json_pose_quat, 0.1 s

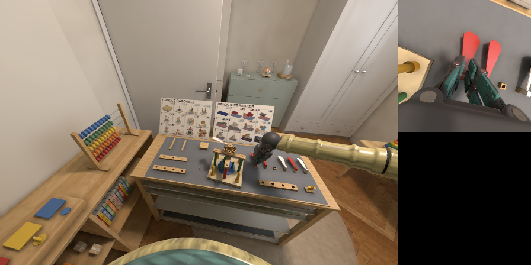R 766 -165 57, 31 4 -95, 12 -99 0, 11. Base. Camera 133 24 701, 76 22 -61, 28 -96 0
{"arm": {"position": [0.766, -0.165, 0.057], "rotation": [0.011, -0.986, -0.062, -0.156], "gripper": 0.011}, "base": [0.000, 0.000, 0.000]}

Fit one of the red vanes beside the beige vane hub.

{"arm": {"position": [0.766, -0.165, 0.058], "gripper": 0.006}}
